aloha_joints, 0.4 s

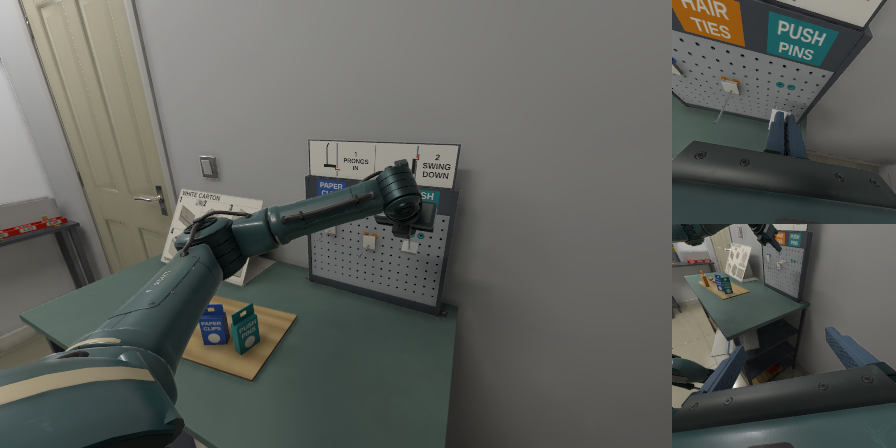R joints -4 47 32 119 -66 78 -60, 388 -293 250, 44 85 -28, 89 -38 26, 110. L joints 90 48 -74 94 45 -77 59, 649 292 302, 78 20 -60, 25 -97 0, 3. Torso joints 402. Base. Head 39 21. Camera 101 59 529, 72 59 -36, 64 -77 0
[1.575, 0.832, -1.296, 1.634, 0.793, -1.352, 1.029, 0.03, -0.070, 0.819, 0.565, 2.075, -1.147, 1.369, -1.046, 1.00, 0.402, 0.000, 0.000, 0.000, 0.688, 0.364]

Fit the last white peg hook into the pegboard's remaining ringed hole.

[1.576, 0.791, -1.293, 1.535, 0.793, -1.313, 0.982, 0.00, -0.070, 0.819, 0.565, 2.074, -1.147, 1.369, -1.046, 1.00, 0.402, 0.000, 0.000, 0.000, 0.688, 0.364]
